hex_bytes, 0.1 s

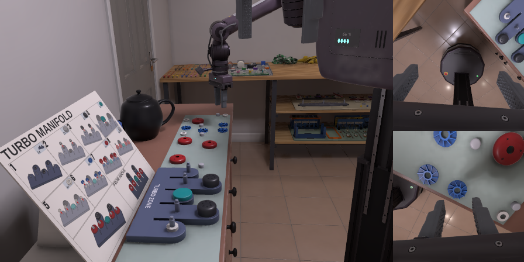R 80 375 1292, 0 100 -1, -46 0 89, 37. L 107 39 480, 0 100 0, -56 0 83, 110. Camera 475, -2 35 93, 100 5 0

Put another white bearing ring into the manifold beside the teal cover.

7408EC817804802825A9F800800800800800800000
